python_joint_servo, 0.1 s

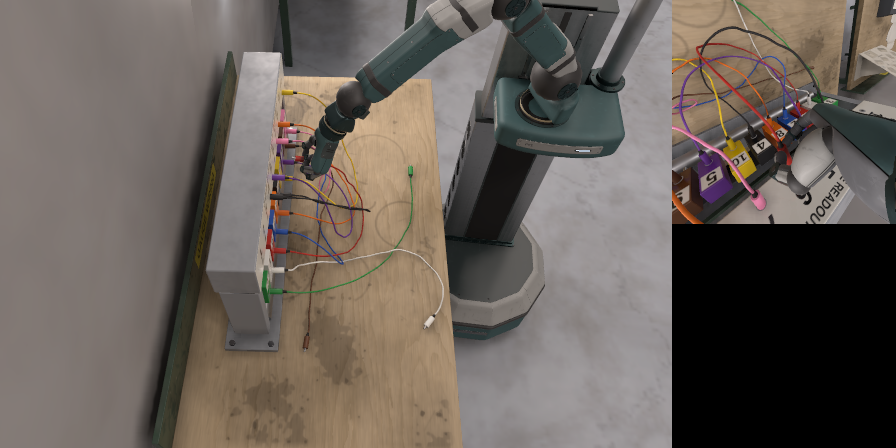R joints 65 32 97 18 -94, 296 -582 259, -34 -68 -65, 84 9 -54, 3, tips 18 33 107, 18 57 108, 6 45 62. Torso joints 703. Base. Camera 1154 -381 1340, -54 -7 -84, -13 99 0
arm.servo_j([1.129, 0.551, 1.694, 0.322, -1.649])
arm.gripper.move(0.003)
arm.move_thumb(0.018, 0.033, 0.107)
arm.move_index(0.018, 0.057, 0.108)
arm.move_middle(0.006, 0.045, 0.062)
torso.move(0.703)
base.move(0.000, 0.000, 0.000)

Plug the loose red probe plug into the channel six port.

arm.servo_j([1.137, 0.588, 1.632, 0.341, -1.658])
arm.gripper.move(0.000)
arm.move_thumb(0.019, 0.044, 0.101)
arm.move_index(0.020, 0.046, 0.102)
arm.move_middle(0.006, 0.046, 0.063)
base.move(0.000, 0.000, 0.001)
